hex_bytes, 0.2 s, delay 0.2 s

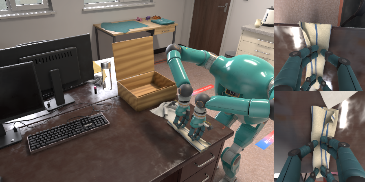R 254 773 923, -1 100 1, 82 0 57, 5, tips 0 -12 145, 12 11 146, -12 10 147. L 314 773 826, 0 100 0, -83 0 -56, 5, tips 0 11 145, 12 -10 146, -12 -11 147. Base. Camera 810, 0 51 86, 100 -1 0

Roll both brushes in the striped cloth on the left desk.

7FF800811800800800F528008008008008008008008008007FF80080F800800800F5B800800800800800800800800800800800800
